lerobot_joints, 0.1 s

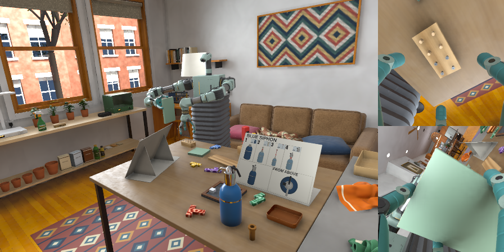R joints 64 68 -77 99 -15 58 -118, 475 -204 368, 20 98 3, -1 4 -100, 118, tips 0 -48 150, 69 32 148, -69 33 147. L joints 83 7 -101 80 -122 92 27, 494 -24 131, 0 0 -100, 94 -34 0, 112, tips 0 64 146, 55 -32 147, -55 -32 147. Torso joints 409. Base. Camera 2247 928 705, -85 -45 -26, -45 89 -7
{"right_j1.pos": 64.0, "right_j2.pos": 68.3, "right_j3.pos": -77.2, "right_j4.pos": 98.8, "right_j5.pos": -15.5, "right_j6.pos": 57.5, "right_j7.pos": -118.4, "right_grip.pos": 83, "right_thumb_x.pos": 0.0, "right_thumb_y.pos": -48.1, "right_thumb_z.pos": 150.5, "right_index_x.pos": 69.3, "right_index_y.pos": 31.6, "right_index_z.pos": 147.8, "right_middle_x.pos": -69.3, "right_middle_y.pos": 33.2, "right_middle_z.pos": 147.2, "left_j1.pos": 83.3, "left_j2.pos": 6.8, "left_j3.pos": -101.1, "left_j4.pos": 80.2, "left_j5.pos": -121.6, "left_j6.pos": 92.3, "left_j7.pos": 26.8, "left_grip.pos": 79, "left_thumb_x.pos": 0.0, "left_thumb_y.pos": 64.1, "left_thumb_z.pos": 146.5, "left_index_x.pos": 55.3, "left_index_y.pos": -31.9, "left_index_z.pos": 146.5, "left_middle_x.pos": -55.3, "left_middle_y.pos": -31.9, "left_middle_z.pos": 146.5, "t1.pos": 408.9, "forward.pos": 0.0, "left.pos": 0.0, "turn_left.pos": 0.0}

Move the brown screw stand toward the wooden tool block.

{"right_j1.pos": 64.0, "right_j2.pos": 68.3, "right_j3.pos": -77.2, "right_j4.pos": 98.9, "right_j5.pos": -15.4, "right_j6.pos": 57.5, "right_j7.pos": -118.3, "right_grip.pos": 73, "right_thumb_x.pos": 1.0, "right_thumb_y.pos": -34.7, "right_thumb_z.pos": 148.7, "right_index_x.pos": -13.7, "right_index_y.pos": 14.6, "right_index_z.pos": 133.8, "right_middle_x.pos": 9.9, "right_middle_y.pos": 12.2, "right_middle_z.pos": 135.2, "left_j1.pos": 79.8, "left_j2.pos": 8.6, "left_j3.pos": -102.4, "left_j4.pos": 81.4, "left_j5.pos": -123.9, "left_j6.pos": 89.2, "left_j7.pos": 28.6, "left_grip.pos": 79, "left_thumb_x.pos": 0.0, "left_thumb_y.pos": 63.6, "left_thumb_z.pos": 146.4, "left_index_x.pos": 55.7, "left_index_y.pos": -32.5, "left_index_z.pos": 146.5, "left_middle_x.pos": -55.8, "left_middle_y.pos": -32.4, "left_middle_z.pos": 146.5, "t1.pos": 408.9, "forward.pos": 0.1, "left.pos": 0.0, "turn_left.pos": 0.0}
